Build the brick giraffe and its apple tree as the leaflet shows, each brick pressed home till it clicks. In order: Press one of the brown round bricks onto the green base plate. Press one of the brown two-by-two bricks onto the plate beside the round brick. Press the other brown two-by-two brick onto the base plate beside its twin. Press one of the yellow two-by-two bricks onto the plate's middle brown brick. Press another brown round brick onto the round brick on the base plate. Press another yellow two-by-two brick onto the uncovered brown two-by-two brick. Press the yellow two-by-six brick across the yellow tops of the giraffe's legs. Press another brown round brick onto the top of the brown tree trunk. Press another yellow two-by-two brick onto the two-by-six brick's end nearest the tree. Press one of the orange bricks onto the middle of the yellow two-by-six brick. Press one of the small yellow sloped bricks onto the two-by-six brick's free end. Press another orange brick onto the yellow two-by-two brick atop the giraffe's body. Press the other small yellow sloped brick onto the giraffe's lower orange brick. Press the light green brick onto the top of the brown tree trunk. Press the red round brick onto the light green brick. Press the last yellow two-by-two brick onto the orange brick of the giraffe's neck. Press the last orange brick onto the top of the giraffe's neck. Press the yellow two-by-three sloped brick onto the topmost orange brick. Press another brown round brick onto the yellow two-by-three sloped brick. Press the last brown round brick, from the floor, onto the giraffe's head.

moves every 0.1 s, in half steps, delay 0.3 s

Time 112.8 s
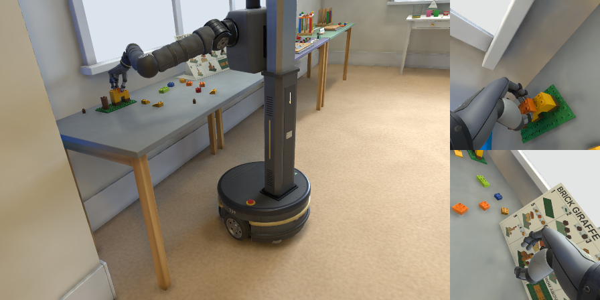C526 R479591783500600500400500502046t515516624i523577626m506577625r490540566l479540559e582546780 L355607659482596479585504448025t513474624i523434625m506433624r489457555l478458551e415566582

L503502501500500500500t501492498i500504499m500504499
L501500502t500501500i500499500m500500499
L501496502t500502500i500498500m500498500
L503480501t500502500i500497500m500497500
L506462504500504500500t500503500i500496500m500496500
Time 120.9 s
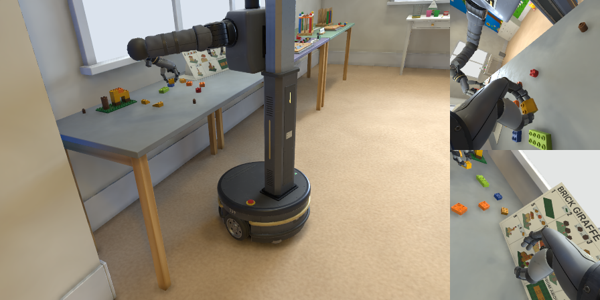C526 R478592783500600500400500502046t515516624i523577626m506577625r490540566l479540559e582546780 L415607694498594535405509472026t515475624i523434625m505435625r490458556l478459551e406551598

L443492511505432502500
L441492508504432501500
L442494503504432501500e506480481
L445494500503436503500
L446492497503438503500
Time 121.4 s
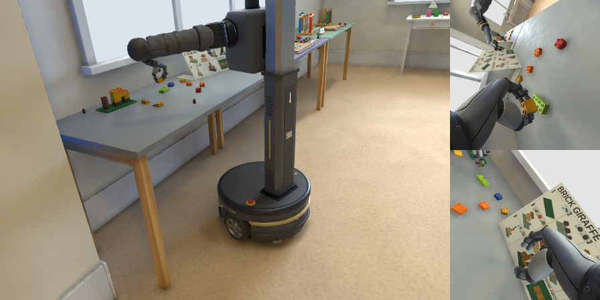C526 R478592783500600500400500502046t515516624i523577626m506577625r490540566l479540559e582546780 L398606697477592531441512420026t515475624i523434625m505435625r490458556l478459551e409549589

L447494493503438501500
L446494485503436503500t502469489m500514495r499499499
Re499500498 L443492475503434503500e504516494
L443490465503432503500
L448490453502430506500
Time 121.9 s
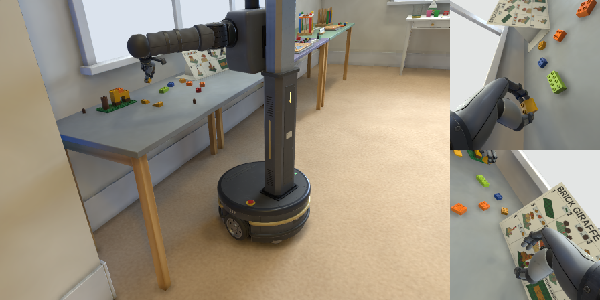C526 R478592783500600500400500502046t515516624i523577626m506577625r490540566l479540559e582547780 L382604695461591515495514401026t515475624i523434625m505434625r490458556l478459551e410547587

L453488444502430506500
L459490436502432506500
L461494429499434504500
L464496432499442504500
L468500439499452503500
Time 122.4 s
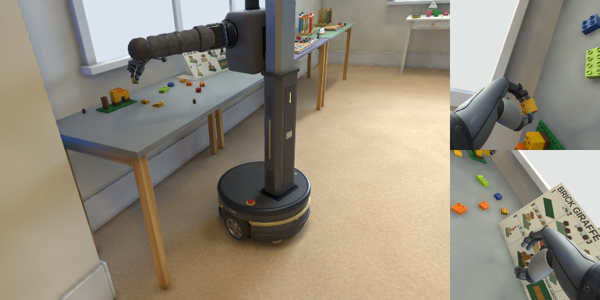C526 R478592783500600500400500502046t515516624i523577626m506577625r490540566l479540559e582547780 L369601681456589491554518418026t514475624i523435625m506434625r489457556l478459551e411549585

L479502457498468501500
L492500482498486501500
L499500496498496501500
hold
hold
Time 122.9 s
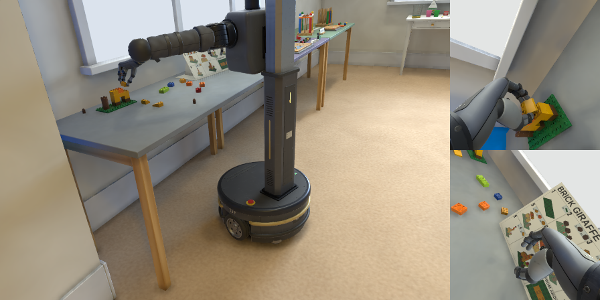C526 R478592783500600500400500502046t515516624i523577626m506577625r490540566l479540559e582547780 L362601667461589475580519443026t514475624i523435625m506434625r489457556l478459551e411550585

L499506498498498501500
L497516492500494500500
L497516492500494500500
hold
hold
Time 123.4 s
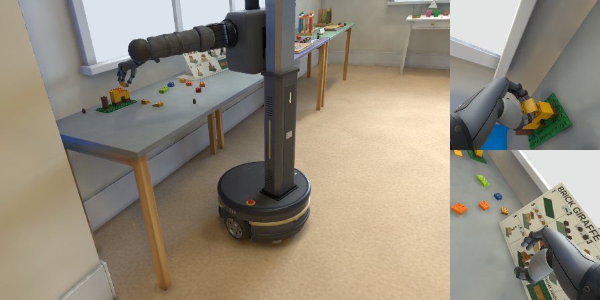C526 R478592783500600500400500502046t515516624i523577626m506577625r490540566l479540559e582547780 L362603666461588473581519445026t514475624i523435625m506434625r489457556l478459551e411550586

hold
L500500500
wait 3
L500504500501500502500
L500508500
L502508499
L500506500
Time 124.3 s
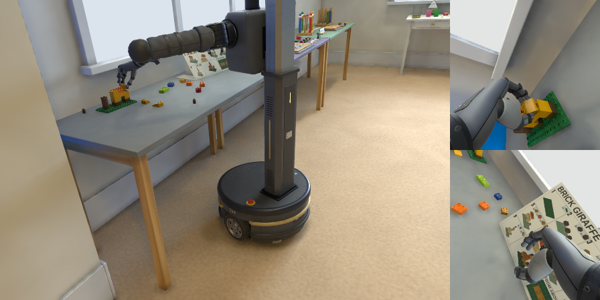C526 R478592783500600500400500502046t515516624i523577626m506577625r490540566l479540559e582547780 L361604666461588473581520445026t514475624i523435625m506434625r489457556l478459551e411551586

L497504503
L493500505
L491500499
L491500493501500497500
L491502493505500483500
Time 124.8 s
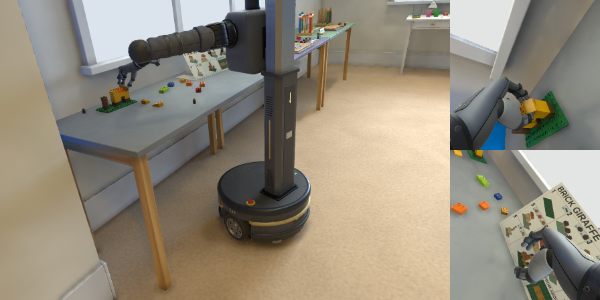C526 R478592783500600500400500502046t515516624i523577626m506577625r490540566l479540559e582547780 L361605666461588473581520445026t514475624i523435625m506434625r489457556l478459551e410551587

L490506495507500470500t504469489m500515494e502484493
L490522497507500466500
L493534498507500470500
L497536499504500480500
hold
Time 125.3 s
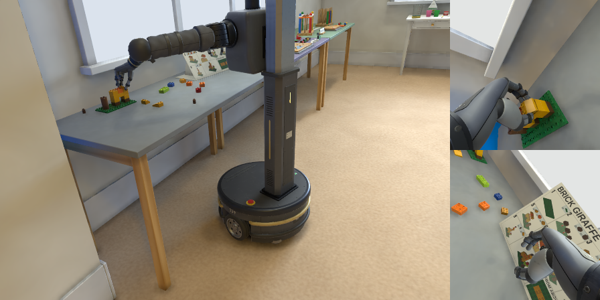C526 R478591783500600500400500502046t515516624i523577626m506577625r490540566l479540559e582546780 L359606665477595477584508446025t514475624i523435625m507434625r489457556l478459551e411549585

hold
R504484494 L500514500499500498500t504476493i499512497m499511496
R518466485 L500500500500500500500t501492498i500504499m500504499
R541450471 L500498500t500501500i500499500m500499500
R560444458 L502496499t500502500i500498500m500498500
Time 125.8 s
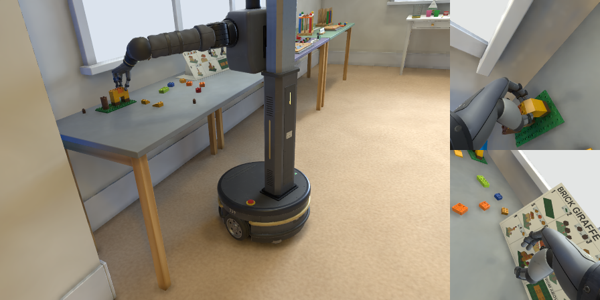C526 R480589782500600500400500502046t515516624i523577626m506577625r490540566l479540559e582546780 L359607665485597480585502447026t513475624i523435625m506434625r489457556l478459551e411549586

R565448456 L504480499t500502500i500496500m500497500
R558456461 L507464502t500503500i500496500m500496500
R543468470 L529464515504502499500t501507500i500491500m500491500r500502504l500501504
R527478480e526486489 L557472529505506496500t501505500r500501503l500501503
R514490491e511488494 L581488540506508494500r500502506l501502506
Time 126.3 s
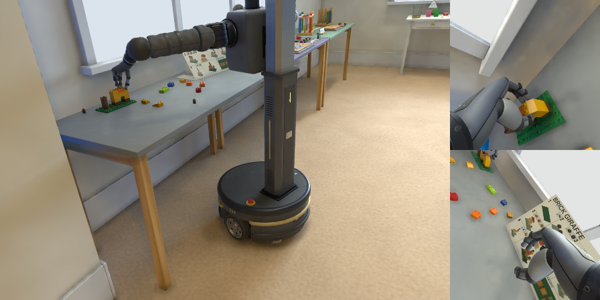C526 R493577773500600500400500502046t515516624i523577626m506577625r490540566l479540559e596542776 L359603666484597480584502446033t513479624i524431625m506431625r489457556l478459551e411548585

Re504498499 L597498547508510493500i500498500l501500503
L604504549509512490500l500500503
R500500500 L604504551511514490500r500500502l500500502
L604506549511514490500r500500502
L601504547511514488500
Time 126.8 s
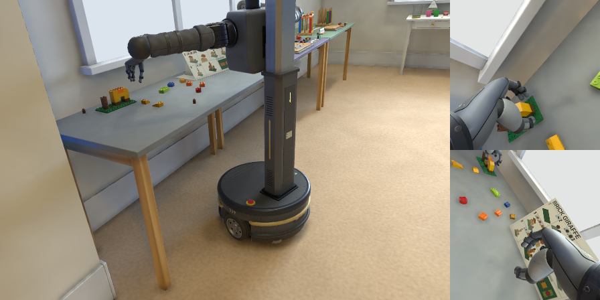C526 R497574770500600500400500502046t515516624i523577626m506577625r490540566l479540559e600541775 L381600677488599488580502440046t514484624i524423625m506423625r490460562l478460557e410548586

L597504547509514489500r500500502l501500501e486504534
L590506545507512491500r500500502e485502541
L574514538506508494500
L558520527504506494500
L536524517502504495500l500501501
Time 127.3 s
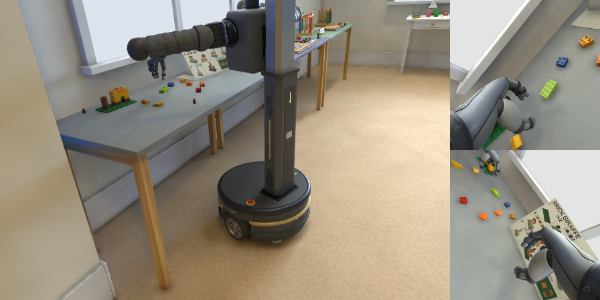C526 R497574770500600500400500502046t515516624i523577626m506577625r490540566l479540559e600540775 L409601690496600498572501430046t514484624i524423625m506423625r490460565l478460559e407550595

L518524509501504497500
L507516502
hold
hold
hold
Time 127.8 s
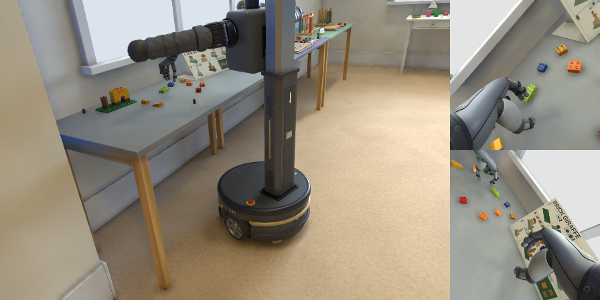C526 R497574770500600500400500502046t515516624i523577626m506577625r490540566l479540559e600541775 L418607694499600500569500428046t514484624i524423625m506423625r490460566l478461560e406553601

B505500500
B517500498
B531500497
L494506506499500498500 B539500496
B538500496
L500500500 B526500497
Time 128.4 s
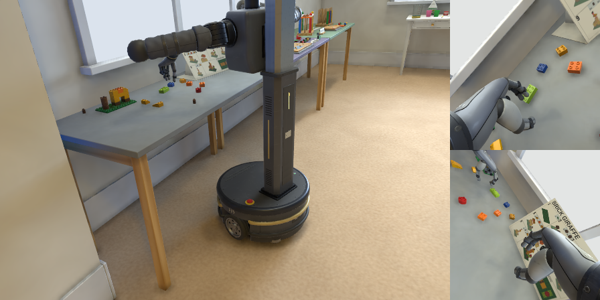C526 R495573773500600500400500502046t515516624i523577626m506577625r490540566l479540559e595541779 L415606697499600501569501428046t514484624i524423625m506423625r490460566l478461560e401553606

B509500501
B500500513
B498500530
R497500499 L497500497 B499500547
R490504501 B500500559
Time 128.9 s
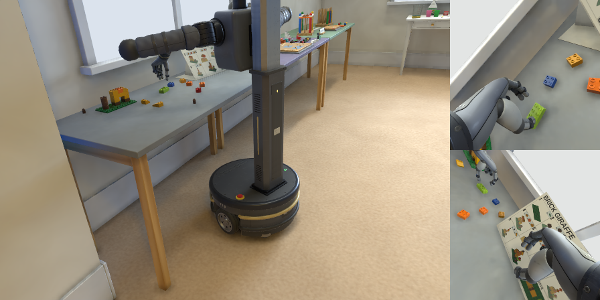C526 R485575784501600500400501502046t515516624i523577626m506577625r490540566l479540559e587541788 L405607709500600500569500427046t514484624i524423625m506423625r490460566l478461560e393553613

B501500566
B500500567
R502498499 L503498497 B500500564
B500500557
B500500546
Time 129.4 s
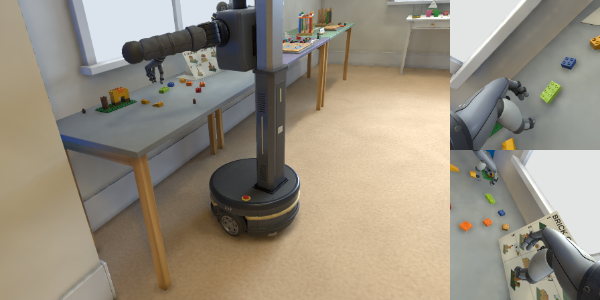C526 R462574773500600500402500482046t515516624i523577626m506577625r490540566l479540559e558541798 L398607683500600500582500442046t514484624i524423625m506423625r490460566l478461560e407553585

L499500503 B500500530
R503500501 B500500513
R505500502 L502500506
hold
hold
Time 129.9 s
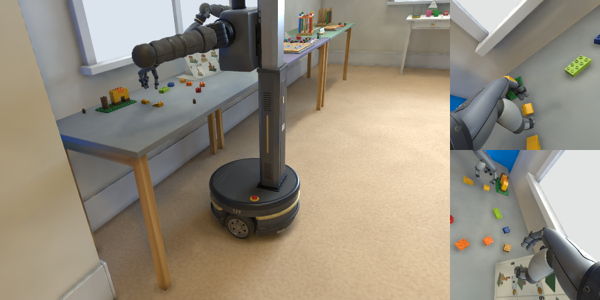C526 R443574760501600500406501466046t515516624i523577626m506577625r490540566l479540559e537541801 L396607661500600500590500457046t514484624i524423625m506423625r490460566l478461560e419553568

L499500498
hold
hold
hold
L513500514500504500500
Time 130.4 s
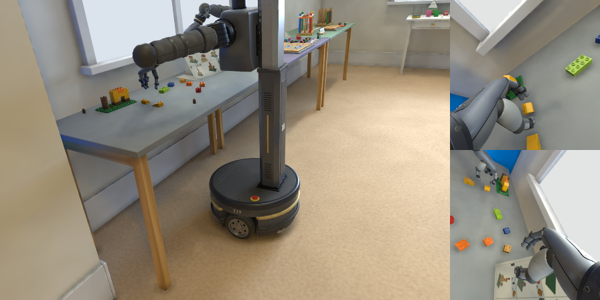C526 R444574760500600500406500466046t515516624i523577626m506577625r490540566l479540559e538541801 L397607661500600500590500457046t514484624i524423625m506423625r490460566l478461560e419553569

L529500530500510500500
L549500549500518500500
L563502565500524500500
L574502578500532500500e464514567
L580502584500540500500e464508580
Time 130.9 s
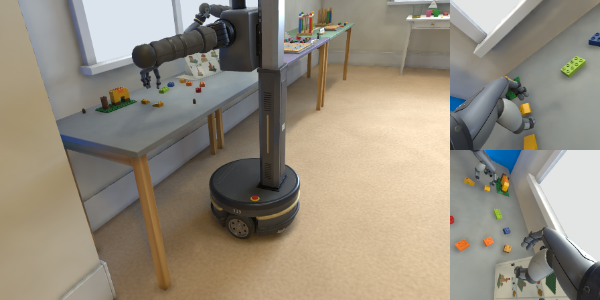C526 R444574760500600500406500466046t515516624i523577626m506577625r490540566l479540559e538541801 L403607667500600500587500451046t514484624i524423625m506423625r490460566l478461560e416555574

L583500586500544500500e467510583
L585500585500546500500e471508588
L584502583500546500500
L582502584500546500500
L583500586501546497500
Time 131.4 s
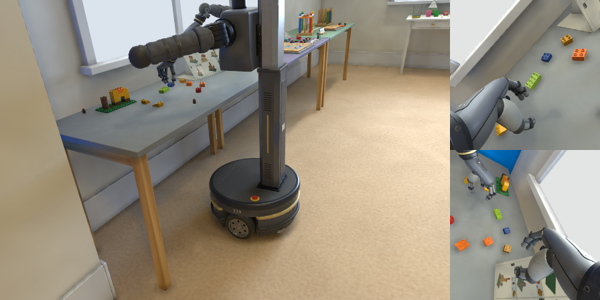C526 R444574760500600500406500466046t515516624i523577626m506577625r490540566l479540559e538541801 L424607690500600500563500422046t514484624i524423625m506423625r490460566l478461560e407558596

L582500584501544497500e497502601
L579502581500540500500
L573504576500536500500
L561516561502528499500
L545528544502520499500
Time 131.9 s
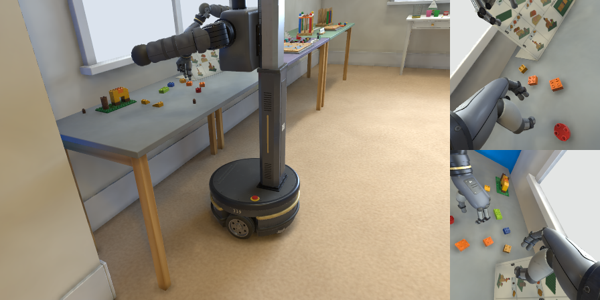C526 R444574760500600500406500466046t515516624i523577626m506577625r490540566l479540559e538541801 L444608711500600500529500404046t514484624i524423625m506423625r490460566l478461560e404559624

L523532524502512499500
L508528510502506499500
L503518501
hold
hold
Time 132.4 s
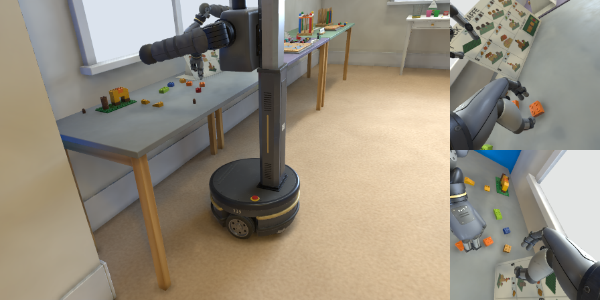C526 R444574761500600500406500466046t515516624i523577626m506577625r490540566l479540559e538541801 L457614724500600500509500400046t514484624i524423625m506423625r490460566l478461560e408564636

hold
L503520497t501495500i500505500m500505500e502506499
L504538494
L503538497i500505500m500505500
L499526498t500497500i500505500m500505500
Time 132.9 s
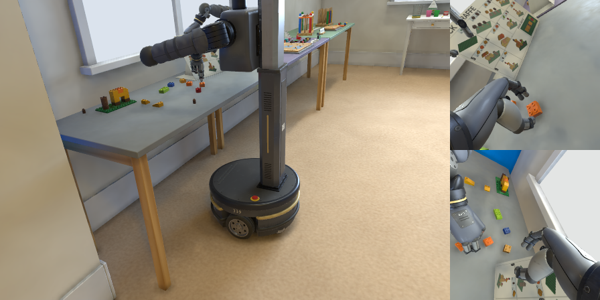C526 R444574761500600500406500466046t515516624i523577626m506577625r490540566l479540559e538541801 L457617723500600500509500400044t514483624i524424625m506424625r490460566l478461560e408565636

L500514500t500497500i500505500m500505500
L500504500t500497500i500505500m500505500
Lt500497500i500505500m500505500
Lt500501500i500505500m500505500
Lt500494499i500503499m500502499l501500499
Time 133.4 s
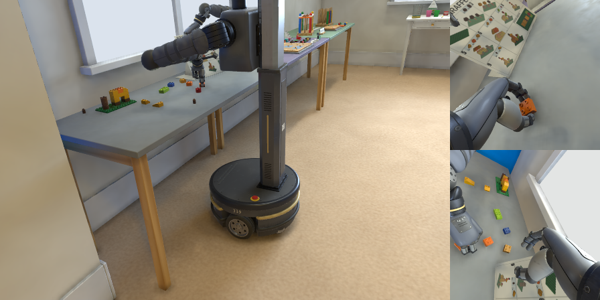C526 R444574761500600500406500466046t515516624i523577626m506577625r490540566l479540559e538541801 L457623723500600500509500400030t515478624i524432625m506432625r490460566l478461560e409569635

Lt502480495i499507497m499507496r500500497l501499498
Lt503468490i498512496m499511495l501500497
L500496500t503468489i498514495m499513494r500500497l501500497
L499478498500498500500t503469489i498516495m500515494r500500497l501500497
L491460493500496500500r500500497
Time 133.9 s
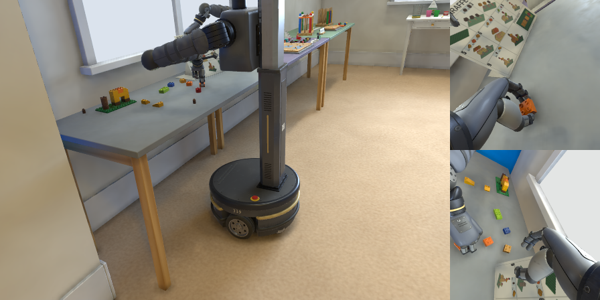C526 R444574761500600500406500466046t515516624i523577626m506577625r490540566l479540559e538541801 L457623723500600500509500400026t515476624i524434625m506434625r490460564l479461558e409569635

L464450476502492499500r500500497l500500498
L436452456503486497500r500499497l500500498
L413464439505482496500e483468396
L402476430505478496500r500499498l500499498e490472381
L397480428505476496500e502478377
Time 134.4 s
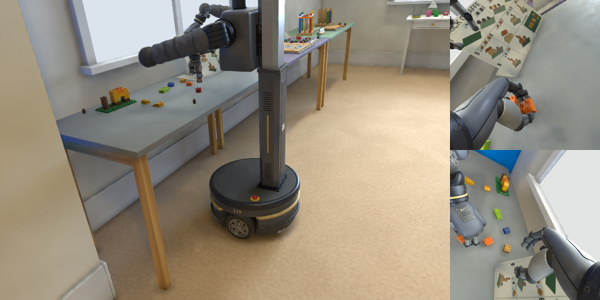C526 R444574761500600500406500466046t515516624i523577626m506577625r490540566l479540559e538541801 L450613718501600502515501401026t515475624i524434625m507434625r490460559l479461554e406563627

L397484430507474495500r500499498e513480383
L397484430507474495500
L397482428508472497500r500499499l500499499
L397482428508470497500
L397484428508470497500
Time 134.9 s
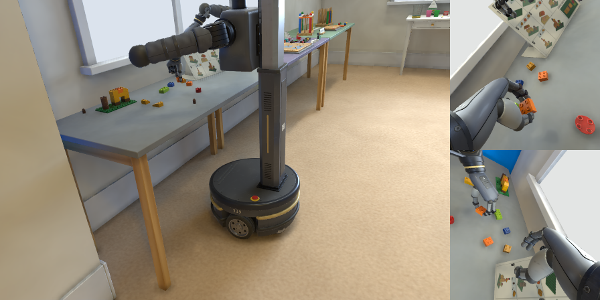C526 R444574761500600500406500466046t515516624i523577626m506577625r490540566l479540559e538541801 L423607699504600508537506407026t515475624i524434625m507434625r490458557l478460552e407557594

L397484430508472499500r499499499l500499499
L397484430508472499500
L397482428508470499500e533484448
L399482427506470500500e529482456
L399482429506474500500e525484464
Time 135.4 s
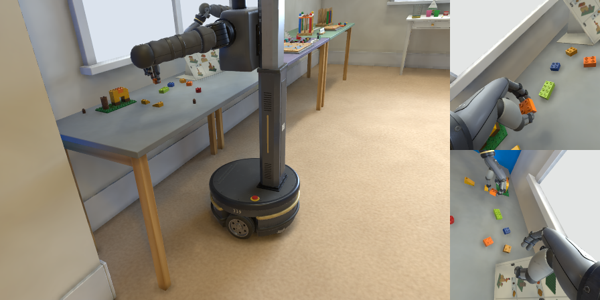C526 R444574760500600500406500466046t515516624i523577626m506577625r490540566l479540559e538541801 L394602680502598517561512422026t515475624i524434625m507434625r490457556l478458551e417554572

L399484429507476502500
L402484432507476502500
L406484437506478500500
L420490445504484501500
L438496456503488501500
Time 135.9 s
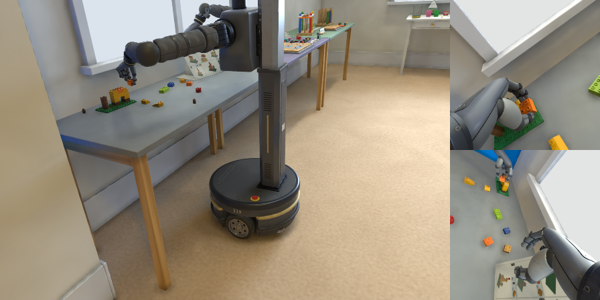C526 R444574760500600500406500466046t515516624i523577626m506577625r490540566l479540559e538541801 L366598661497597524579517441026t515475624i524434625m507434625r489457556l478458551e424550563

L461508473
L481516488501496502500
L494514496
hold
hold
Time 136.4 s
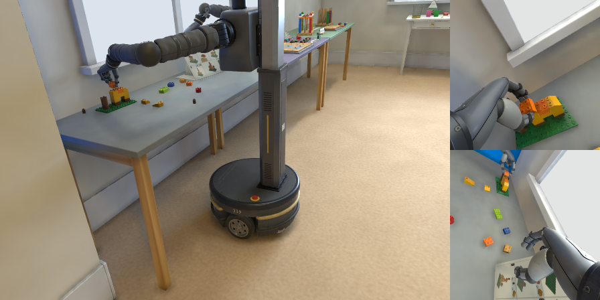C526 R444574760500600500406500466046t515516624i523577626m506577625r490540566l479540559e538541801 L352598651494596526584519449026t515475624i524434625m507434625r489457556l478458551e424551562

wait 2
L496504499498502501500
L493508498
L496508499499502503500
L498506501
L497504503500500500500
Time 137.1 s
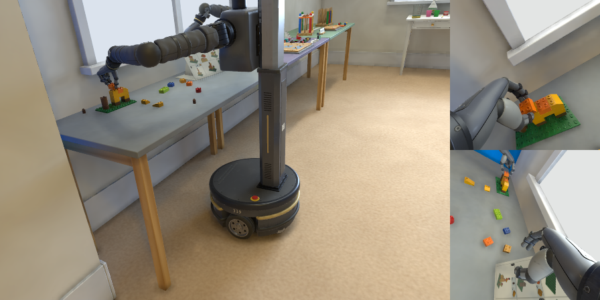C526 R444574760500600500406500466046t515516624i523577626m506577625r490540566l479540559e538541801 L351599650494596526584519449026t515475624i524434625m507434625r489457556l478458551e424551563

L494500506
L498500507
L503500509497500499500
L504502511484500497500
L500508513470500493500e469488538
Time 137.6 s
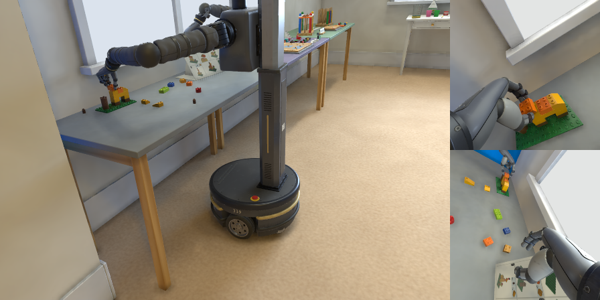C526 R444574760500600500406500466046t515516624i523577626m506577625r490540566l479540559e538541801 L349600651493597525583519448026t515475624i524434625m507434625r489457556l478458551e423552564

L498522511466500493500
L498536507468500494500
L499534503480500496500
hold
hold
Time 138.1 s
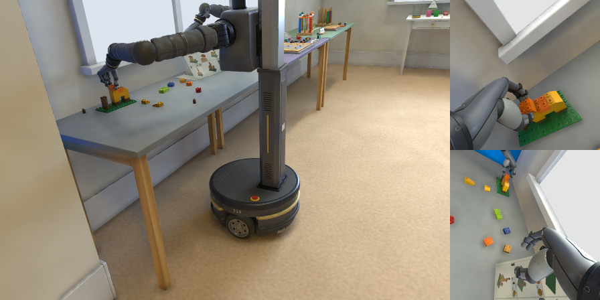C526 R444574761500600500406500466046t515516624i523577626m506577625r490540566l479540559e538541801 L350602653497600505584505446025t515475624i524435625m507434625r489457556l478458551e417550572

L500514500499500498500t502476493i498512497m499511496
L501500502500500500500t501492498i499504499m500504499
L501498502t500501500i500499500m500499500
L500494500t500502500i500498500m500498500
L502480499t500502500i500497500m500497500
